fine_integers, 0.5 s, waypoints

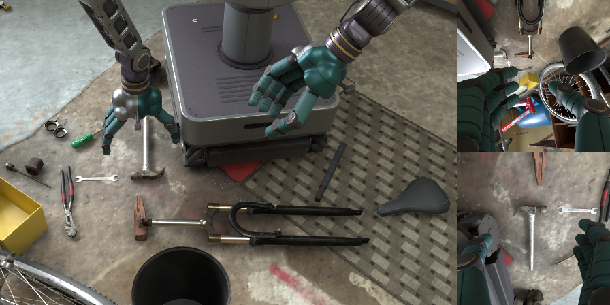R 254 -399 154, 0 0 -100, -7 -100 0, 197, tips 0 -113 233, 37 112 235, 0 112 235, -37 112 235. L 536 -76 502, 2 -58 -81, 99 -11 11, 70, tips 0 50 232, 37 -48 235, 0 -48 235, -37 -47 234. Camera 1372 -420 1402, -62 18 -76, 20 98 7
25377,-39947,15376,31390,-1142,51,19717,0,-11299,23289,3685,11242,23508,0,11248,23522,-3685,11249,23471,53563,-7630,50219,19711,17090,-5197,6988,0,5032,23210,3685,-4769,23478,0,-4786,23473,-3685,-4741,23450

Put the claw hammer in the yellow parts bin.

23164,-39788,14198,31107,-1463,47,16297,0,-9874,23213,3685,8902,23455,0,8975,23466,-3685,8825,23470,53570,-7603,50220,19709,17093,-5198,7005,0,5048,23203,3685,-4778,23471,0,-4795,23465,-3685,-4750,23442
